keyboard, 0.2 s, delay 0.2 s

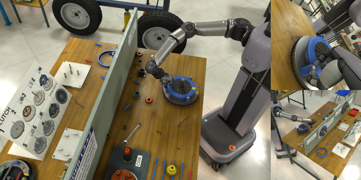R 187 1169 993, 5 100 1, 99 -5 15, 3, tips 14 26 91, 15 47 92, 5 37 53, -8 35 47. Base. Camera 1244, 0 78 63, 100 0 0

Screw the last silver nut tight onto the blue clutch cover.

> a1 e17 x3
